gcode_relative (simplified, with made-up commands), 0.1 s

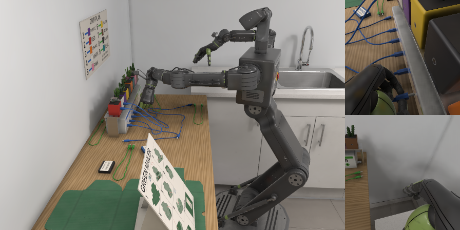R 429 -300 199, 12 41 -90, 96 -27 0, 96, tips 15 -12 123, 21 106 124, 4 106 125, -13 107 122, -28 104 102. L 641 179 25, 47 3 -88, 44 -87 21, 1, tips 16 -35 106, 19 -56 107, 7 -45 63, -10 -43 56, -22 -42 51. Base. Camera -227 1676 764, 37 -83 -41, -92 -40 -1

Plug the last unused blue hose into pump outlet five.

T1 G91 G1 X0.7 Y0.1 Z-0.3
T2 G91 G1 X-4.9 Y-1.6 Z-0.3 A0.0 B0.0 C0.0 S0.0
